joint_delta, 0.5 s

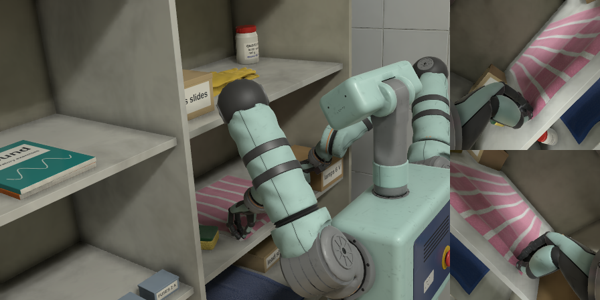R joints -23 132 21 138 74 -47 100, 381 -280 11, 6 0 -100, 100 -1 6, 0, tips 13 35 102, 17 47 104, 4 47 104. L joints 148 24 -125 123 -117 51 -62, 380 -12 11, 6 0 -100, -100 1 -6, 0, tips 12 -37 102, 17 -44 104, 4 -46 104. Torso joints 344. Camera -368 926 684, 60 -72 -35, -78 -62 -8

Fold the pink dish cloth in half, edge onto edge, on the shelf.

R740430417534727381377500t501508497i500493498m500498500 L540595563513642543341500t501504503i501500502m500500501
